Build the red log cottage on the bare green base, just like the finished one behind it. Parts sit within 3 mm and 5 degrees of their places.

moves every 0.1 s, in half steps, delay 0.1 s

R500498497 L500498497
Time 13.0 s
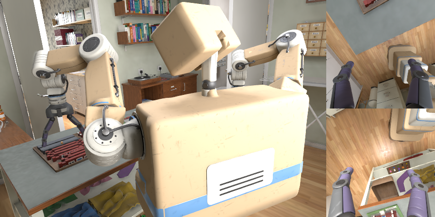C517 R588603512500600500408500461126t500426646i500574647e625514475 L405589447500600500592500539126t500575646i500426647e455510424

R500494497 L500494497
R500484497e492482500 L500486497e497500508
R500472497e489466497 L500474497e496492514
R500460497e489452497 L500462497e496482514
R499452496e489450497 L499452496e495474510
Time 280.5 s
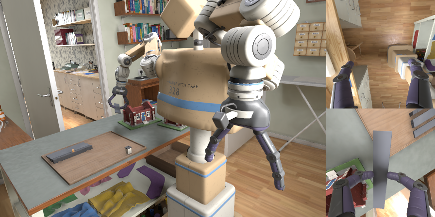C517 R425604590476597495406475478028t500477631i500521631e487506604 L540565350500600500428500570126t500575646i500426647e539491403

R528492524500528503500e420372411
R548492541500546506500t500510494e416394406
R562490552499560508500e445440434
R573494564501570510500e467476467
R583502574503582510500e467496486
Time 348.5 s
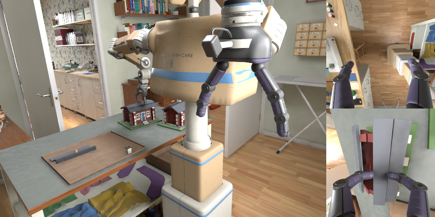C517 R456610629478593530555537425028t500478630i500522631e436511585 L534535342500600500428500570126t500575646i500426647e534462395

hold
Rt500505497i500492497
Rt500499500i500499500
Rt500498500i500502500
Rt500496500i500504500
Rt500496500
Ri500503500
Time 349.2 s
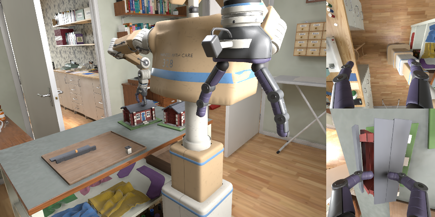C517 R456610629478593530555537425031t500476630i500523631e436511585 L534535342500600500428500570126t500575646i500426647e534462395

Rt500499500
hold
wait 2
R500494497500498500500
R496488493499498498500
R486484480495500497500
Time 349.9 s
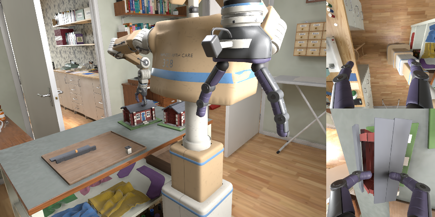C517 R455609628478593530556537426036t500473630i500526631e436511585 L534535342500600500428500570126t500575646i500426647e534462395

R470482465489500493500
R456484451485498489500
R447486440483498486500
R444488437482498484500
R443492435480498485500
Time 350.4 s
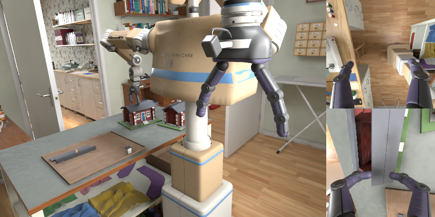C517 R445606616486597519559524423036t500473630i500526631e429500579 L534535342500600500428500570126t500575646i500426647e534462395

R449504439481498487500
R451518442483498486500
R455532449484498487500
R460538455487498490500
R476530471492498494500
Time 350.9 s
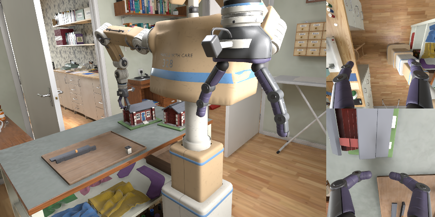C517 R431611601497600503562504422036t500473630i500526631e425491573 L534535342500600500428500570126t500575646i500426647e534462395

R487518482495500497500
R496506493
hold
hold
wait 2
Re508494506
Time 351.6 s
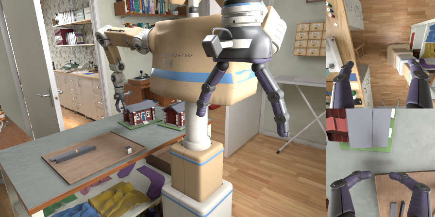C517 R428615597500600500562500422036t500473630i500526631e425494574 L534535342500600500428500570126t500575646i500426647e534462395

hold
Re514492514
hold
hold
hold
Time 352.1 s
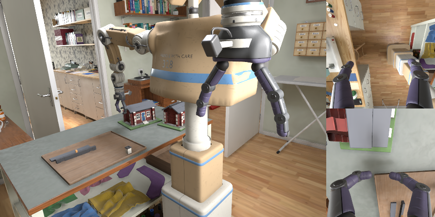C517 R428615597500600500562500422036t500473630i500526631e428492576 L534535342500600500428500570126t500575646i500426647e534462395

hold
L503500500
R503496500e500500497 L503506500e500508500
Re500500494 L506516500e500518500
Re498502491 L506526500e500528500
Re498504488 L503530500e500532500
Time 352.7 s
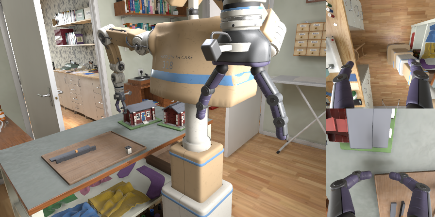C517 R429615598500600500562500422036t500473630i500526631e428492576 L534537342500600500428500570126t500575646i500426647e534464395

Re498504488 L503532500e500534500
Re499504490 L503526500e500530500
R503498500e502504493 L504520502e500524500
L504510502
hold
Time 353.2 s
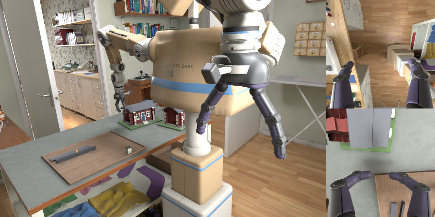C517 R428615597500600500562500422036t500473630i500526631e428494573 L534545342500600500428500570126t500575646i500426647e534472395

L504498499
hold
hold
hold
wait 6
Re509494508
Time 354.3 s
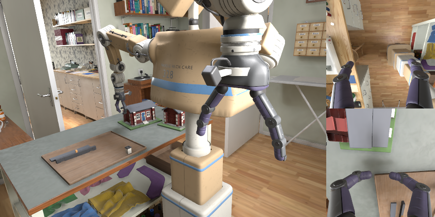C517 R428615597500600500562500422036t500473630i500526631e428494573 L534545342500600500428500570126t500575646i500426647e534472395

Re518490516
Re520492517
hold
hold
R502498499
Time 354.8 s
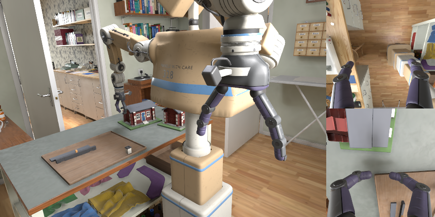C517 R429615597500600500562500422036t500473630i500526631e431492576 L535545342500600500428500570126t500575646i500426647e534472395

hold
hold
hold
R498498494
R489502483500498500500
R473506465
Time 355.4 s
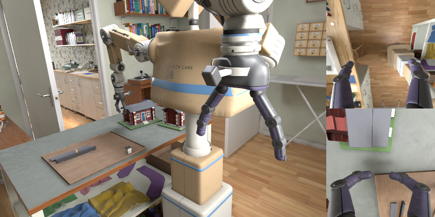C517 R428615597500600500562500422036t500473630i500526631e431492576 L535545342500600500428500570126t500575646i500426647e534472395

R459512448501498502500
R449514439
R446516433503498500500
R445516431504498502500
R444516430503498503500
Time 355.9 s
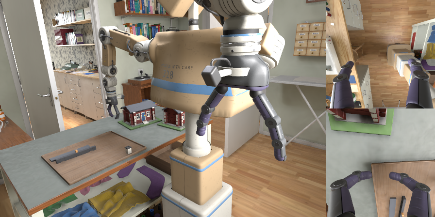C517 R417619584499600501564501423036t500473630i500526631e429494575 L534545342500600500428500570126t500575646i500426647e534472395

R443516433503498503500
R442516431503498503500
R442516431503498503500
R443516433
R445516431501498502500
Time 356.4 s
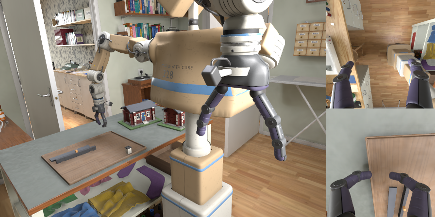C517 R401624566497600504565505424036t500473630i500526631e426504575 L534545342500600500428500570126t500575646i500426647e534472395

R442516431503496503500
R442516431
R445516431503498503500e489614459
R446516430503498503500
R445516428503498503500
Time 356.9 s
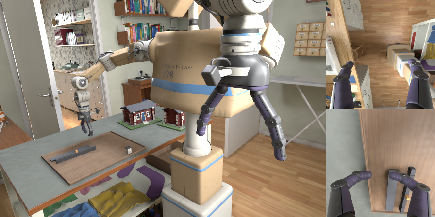C517 R385629548496600504566506425036t500473630i500526631e425530571 L534545342500600500428500570126t500575646i500426647e534472395

R445518429504498502500
R445516431505498503500
R450516440504498505500
R459518451
R476514471503498503500
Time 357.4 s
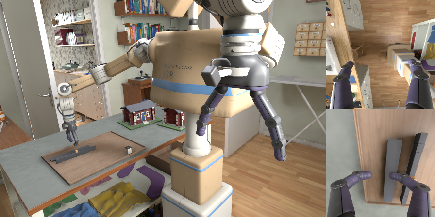C517 R370635530495600506568508427036t500473630i500526631e418544549 L534545342500600500428500570126t500575646i500426647e534472395

R490508488
R500502500
hold
hold
hold
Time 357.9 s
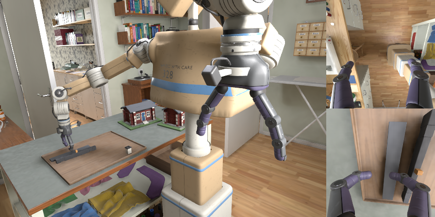C517 R367637526494600507568510428036t500473630i500526631e416545540 L534545342500600500428500570126t500575646i500426647e534472395

hold
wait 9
R504496499
R502496496498502501500
R500500494
R500506494
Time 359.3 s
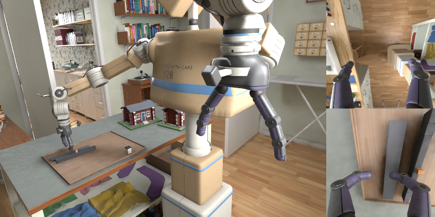C517 R366638525493600507568510427036t500473630i500526631e416545540 L534545342500600500428500570126t500575646i500426647e534472395

R502512496
R504514499
R506510500
R504506499
hold
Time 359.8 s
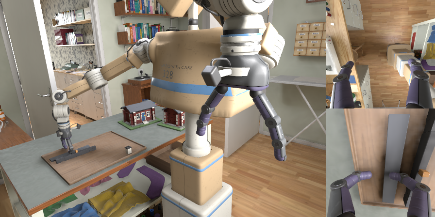C517 R366641525493600507568510427036t500473630i500526630e416546536 L534545342500600500428500570126t500575646i500426647e534472395

hold
Ri500501501
hold
R504498502
R501498504
R498496507
R496496511
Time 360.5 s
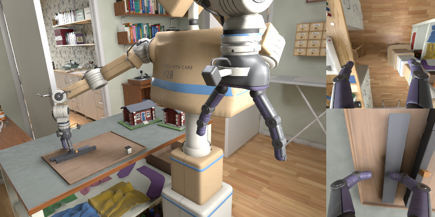C517 R365641525493600507568509427036t500473630i500526630e416546534 L534545342500600500428500570126t500575646i500426647e534472395

R495498512i500501502
R493496514
R495496512
R496496511
R499498508
